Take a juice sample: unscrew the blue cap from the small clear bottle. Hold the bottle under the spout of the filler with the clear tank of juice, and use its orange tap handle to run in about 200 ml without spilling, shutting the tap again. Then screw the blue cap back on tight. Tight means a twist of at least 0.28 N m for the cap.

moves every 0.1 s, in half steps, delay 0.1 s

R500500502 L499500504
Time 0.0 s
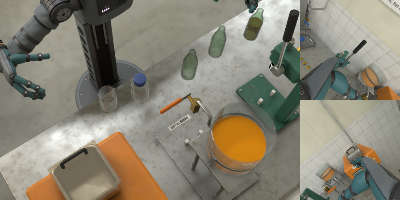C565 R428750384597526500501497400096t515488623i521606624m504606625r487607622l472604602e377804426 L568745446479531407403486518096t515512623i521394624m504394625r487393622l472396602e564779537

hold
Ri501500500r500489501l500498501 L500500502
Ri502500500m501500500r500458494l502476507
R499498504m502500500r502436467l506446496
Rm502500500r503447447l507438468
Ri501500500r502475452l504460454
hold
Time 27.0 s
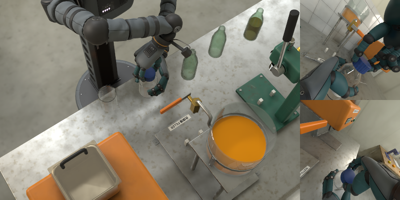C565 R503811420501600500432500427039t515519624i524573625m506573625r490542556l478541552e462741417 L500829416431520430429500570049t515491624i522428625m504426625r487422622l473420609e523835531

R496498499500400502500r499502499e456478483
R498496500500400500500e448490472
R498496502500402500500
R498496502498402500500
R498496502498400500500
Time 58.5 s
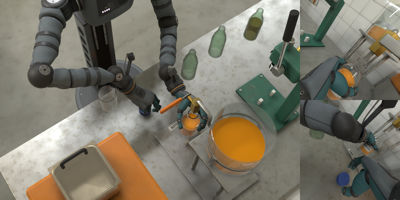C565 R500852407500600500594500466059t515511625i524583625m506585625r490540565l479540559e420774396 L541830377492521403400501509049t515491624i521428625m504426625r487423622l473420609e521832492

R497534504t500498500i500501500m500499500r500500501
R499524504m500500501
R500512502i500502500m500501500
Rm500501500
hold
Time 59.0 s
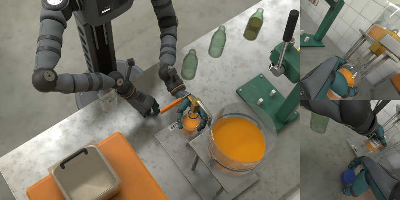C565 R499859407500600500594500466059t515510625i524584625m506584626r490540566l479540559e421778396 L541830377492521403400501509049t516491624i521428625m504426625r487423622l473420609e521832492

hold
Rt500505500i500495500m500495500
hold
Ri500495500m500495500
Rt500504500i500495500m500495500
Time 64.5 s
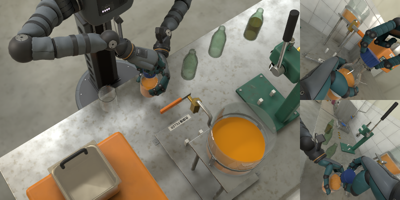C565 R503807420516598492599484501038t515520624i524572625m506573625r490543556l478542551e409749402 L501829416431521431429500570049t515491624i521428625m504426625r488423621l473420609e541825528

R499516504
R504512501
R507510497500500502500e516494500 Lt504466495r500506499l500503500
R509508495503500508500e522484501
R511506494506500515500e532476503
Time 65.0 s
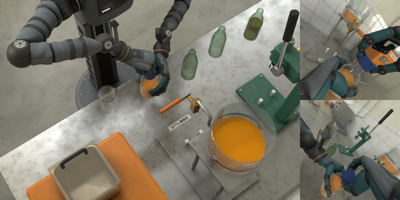C565 R503809420519598490598481502038t514520624i524572625m506573625r490543556l478542551e410748402 L501830416431520430429500570049t514491624i520428625m503426625r488422622l472420609e541826528

R511504492509500524500
R509504491512502528500
R507506493512502526500 Li500521495l501504500
R503508496507500519500
R496512499
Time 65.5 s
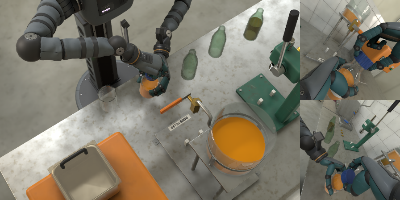C565 R505810419499600502600501500038t514519624i524571625m506573625r490543556l478542551e419743402 L501830416431520431429499571048t516490624i520427625m503426625r488423622l472421609e541825528

R492514503496500499500
R490518502495500495500
R492520503
R494518501498500500500t504533490 Li500518496m501510498r500505499
hold
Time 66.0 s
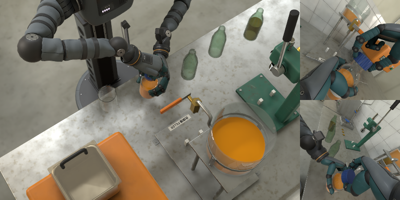C565 R505811420501600501600499500038t514520624i524572625m506573626r490543556l478542551e418744402 L501830416431520431429499570048t513491624i520428625m503426625r488422622l472420609e541826528

hold
hold
R494506499
R494496499
R494490499
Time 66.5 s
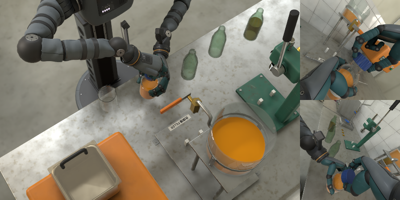C565 R505811420501600501600499500038t515520624i524572625m506573626r490543556l478542551e418744402 L501829416431520430429500571048t512490623i520427625m504426626r487422622l471419609e541826528

R496488499 Lt503467495r501505499l501504501
R498488500
L501504504
Lt500467495l501502500
hold
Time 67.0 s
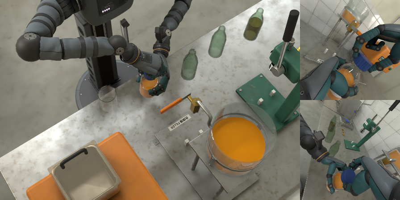C565 R504809420500600501600500500038t516520624i524572625m506573625r490543556l478542551e417743403 L501828416431520431429500571048t515490624i520427625m504426626r488422622l472420609e542825528

hold
hold
R500500502
R500502502
R498502502
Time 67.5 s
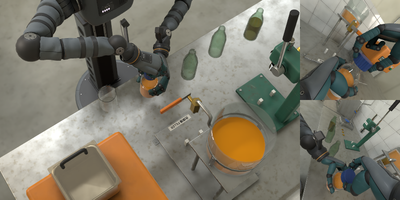C565 R504809420500600500600500500038t516520624i524572625m506573625r490543556l478542551e418743403 L501828416431521431429500571048t514490624i520427625m504426626r488422622l472419609e542825528

R498502502 Lt500467495
R498502502
R498504502
Rt501533490i498482495
R498502502
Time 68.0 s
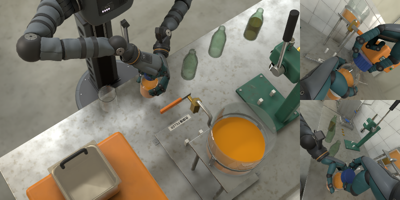C565 R504810420500600501600500500038t516520624i524572625m506573625r490543556l478542551e418744402 L501829416431521431429500570048t513490623i520427625m504426626r487422622l472419609e542825528

R498502502
R498504502
hold
hold
hold
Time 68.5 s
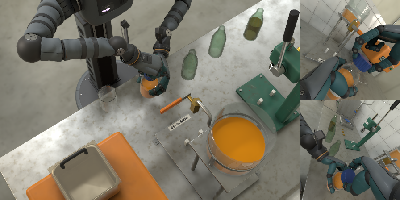C565 R504811420500600501600500500038t516520624i524572625m506573625r490543556l478542551e418744402 L501829416431521431429500570048t513490623i520427625m504426626r487422622l472419609e542825528

hold
hold
R498502502
hold
Rt500533490
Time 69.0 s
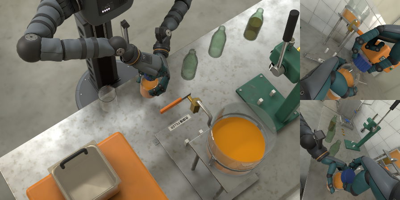C565 R504811420500600501600500500038t516520624i524572625m506573625r490543556l478542551e418744402 L501829416431521431429500570048t512490623i520427625m504426626r487422622l472419609e542825528

hold
R498502500 Lr500504500l500504501
hold
hold
R498502502 Lr501505499l500502500
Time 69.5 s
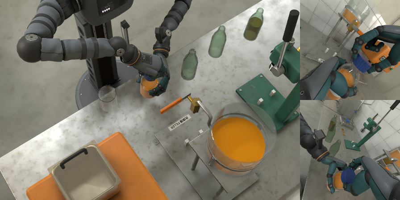C565 R504811420500600501600500500038t515520624i524572625m506573625r490543556l478542551e418744402 L501829416431521431429500570048t512490623i520427625m504426626r487422622l472419609e542825528

hold
hold
hold
R498502500
R498502502
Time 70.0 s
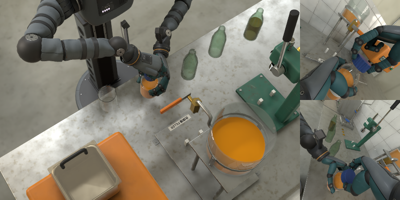C565 R504811420500600501600500500038t515520624i524572625m506573625r490543556l478542551e418744402 L501829416431521431429500570048t512490623i520427625m504426626r488422622l472418609e542825528

R497502504
R497504504
R498504502
R498504502
R500504502
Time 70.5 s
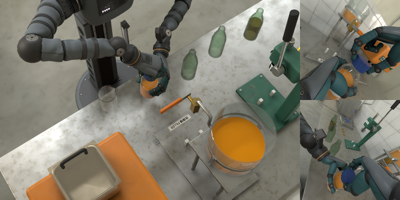C565 R504812420500600501600500500038t515520624i524572625m506573625r490543556l478542551e418744402 L501829416431521431429500570048t512490623i520427625m504426626r488422622l472418609e542825528

hold
R500502502
R498504502
R497504504
hold
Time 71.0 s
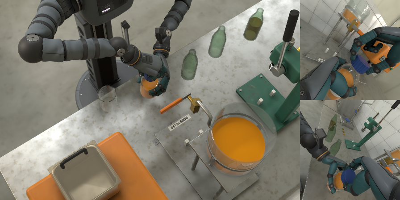C565 R504813420500600500600500500038t515520624i524572625m506573625r490543556l478542551e419744402 L501829416431521431429500570048t511490623i520427625m504426626r488422622l472418609e542825528

R500502502500500502500
R500502502499500504500
R499502504497500504500
R498500502500500498500 L500498502500500500500
Lt504468495r500505499l500504500
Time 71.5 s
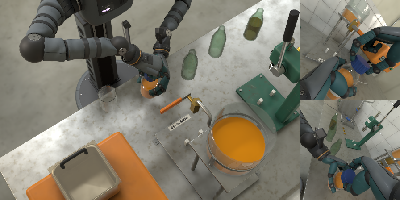C565 R505813421498600499600502500038t515519624i524572625m506573625r490543556l478542551e420744402 L501829416431521431429499570048t511490623i520427625m504426626r488421622l472418609e542825528

hold
hold
hold
R497502504500526500500t503533490e505506497
R497502504500552498500
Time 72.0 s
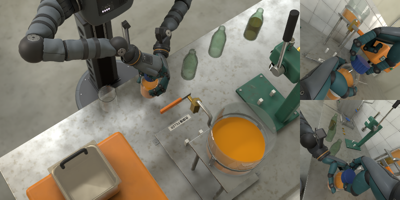C565 R504813420499600500600501498038t514520624i524572625m506573625r490543556l478542551e419745402 L501829416431521431429500570048t512490623i520427625m504426626r487422622l471419609e541825528

R497502504498570498500e529512494
R500502502498582500500e550522489
R500502502500590500500
R500502502500598500500
R497502504500604500500t505533490m500482493
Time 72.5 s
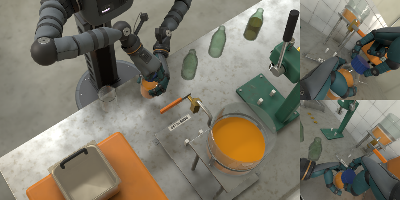C565 R504813420500600500572500431038t513520624i524572625m506573625r490543556l478542551e435744403 L501829416431521431429500571048t511490623i520427625m504426626r487422622l471418609e542825528

R497502504500606500500
R497502504500604502500e593490542
R497502504500604502500e582490546
R495502503500604500500
R495502503500604500500 Lt505467495r500504500l501505501
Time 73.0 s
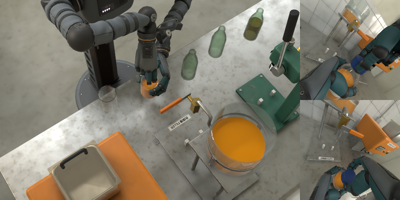C565 R505813420500600500481500402038t515519624i524572625m507573625r490543556l478542551e458742414 L501829416431521431429500570048t511490623i520427625m504426626r487422622l471418609e541825528

R496502501500604500500
R498502502500604498500e538548504 L498498500
R497502504500604498500e527562492 Lr500505499l500503500
R496502501502604500500t504534490m499483495
R496502501502604498500e510526498
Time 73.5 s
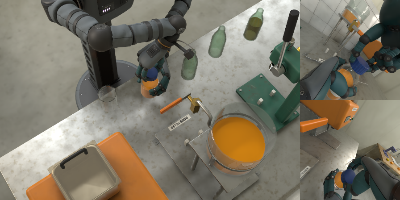C565 R505813421499600499407499463038t516519624i524571625m507573624r490543556l478542551e468753415 L501829416431521430429500570048t511490623i520428625m504426626r487422622l472418609e541825528

R498502502500604498500
R498502502500602498500
R496502501500604498500
R496502501500604498500
R496502499500604498500
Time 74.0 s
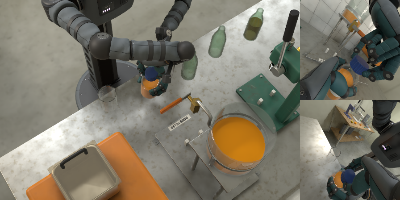C565 R505813421499600500418499557038t516519624i524571625m507572625r490543556l478542551e463757410 L501829416431520431429500570048t512490623i520427625m504426626r487422622l472418609e541825528

R496500501500580500500
R496500501500538500500 Lt506467495l501504500
hold
hold
Rt503526493i497487497m499487496
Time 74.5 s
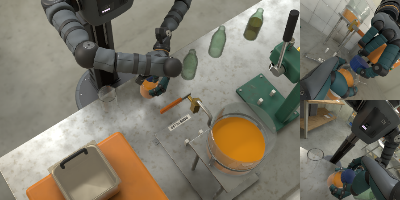C565 R505813421500600500453499588038t516519624i524571625m507572625r490543556l478542551e456757406 L501829416431520431429500570048t513490623i520427625m504426626r487422622l472419609e541825528

Rt501509499i499496499m500496499
Rt500499500i500501500m500501500
Rt500499500i501501500
Rt500499500i500502500m500502500
Rt500499500i500503500m500503500 Lt503467495l500504501
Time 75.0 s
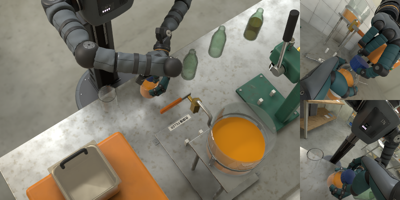C565 R505813421500600501453499588043t516516625i525573625m507574625r490543556l478542551e456757406 L501829416431520431429500570048t514490624i520427625m504426626r487422622l472420609e541825528

Rt500495499i500506500m500506500r500499501l500499501
Rt499492499i500509500m500508500r500499502l500500503
Rt499494500r500498506l500499503 Lt502467495l501502500
Rt500498500r500499504l501498506
Rm499501500r500498504
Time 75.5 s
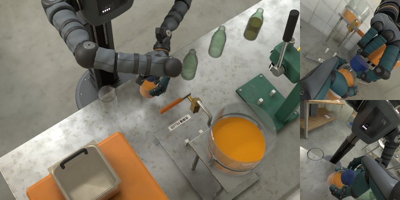C565 R505814421500600501453499588059t515509624i524582625m507582625r490541559l478541554e456758406 L501829416431521431429500570048t514490624i520427625m504426626r487422622l472420609e541825528

Rt500502500r500498504l500500503
R498500502500494500500l500500502
R498500502498458500500r500500502l500500502e531498521
R496500501498418500500r500500502
R498498502500402500500r500501501
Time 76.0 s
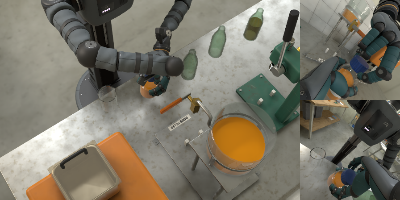C565 R504814420500600500434500575058t515510624i524583625m506583625r490539564l478539559e462757409 L501829416431521431429499570048t513490624i520427625m504426626r487422622l472419609e541825528

R497498504500400500500r500501501 Lt501467495m501510497
R498498502500400500500r500501501
R496498501500400500500
R496500501500400500500
R498500502500400500500
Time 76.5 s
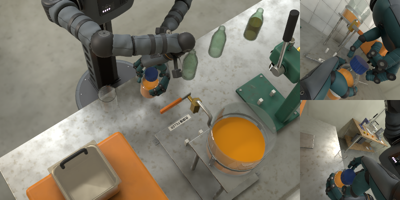C565 R504814421500600500401500489057t515510624i524583625m506583625r490540566l478539559e467754415 L501829416431521431429499570048t512490623i520427625m504426626r487422622l472419609e541825528

R498498502500402500500e487460506
R498498502500402500500e480434515
R496498499500400500500e469440507
R496498499500400500500
R496500501500402500500
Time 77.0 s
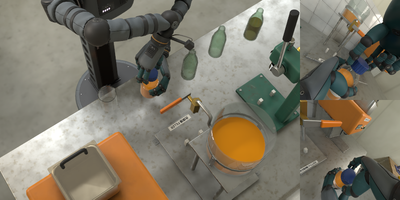C565 R505814420500600500452500412057t515510624i524583625m506583625r490540566l478539559e460741415 L501829416431521431429499570048t512490623i520427625m504426626r487422622l472419609e541825528

R496500501500402500500
R496498501500400500500
R498498502500400500500
R498498502500400500500
R496500501500402500500
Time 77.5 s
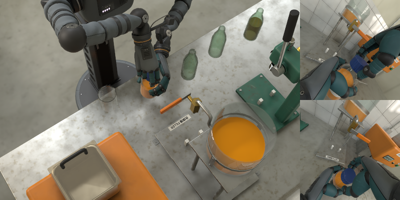C565 R505813421500600500544500410057t515510624i524583625m506583625r490540566l478539559e440741405 L501829416431521431429499570048t512490623i520427625m504426626r487422622l472419609e541825528

R496500501500404500500
R498500500500406500500
R498498500500414500500
R498500500500424500500
R500500500500436498500
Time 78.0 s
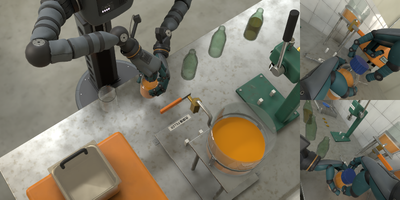C565 R504813421500600500597500477057t515510624i524583625m506583625r490540566l478539559e420749400 L501829416431521431429499570048t512490623i520427625m504426626r487422622l472419609e541825528

R500498500500462498500
R500498502500486500500
hold
hold
hold
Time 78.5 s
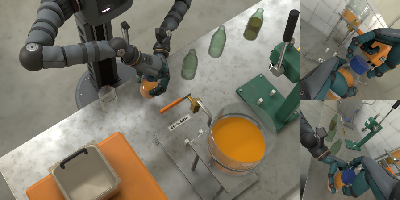C565 R505813421500600500600500501057t515510624i524583625m506583625r490540566l478539559e418751399 L501829416431521431429499570048t512490623i520427625m504426626r487422622l472419609e541825528

hold
R498500502
hold
hold
R497500504t500506500i499495500m500495500
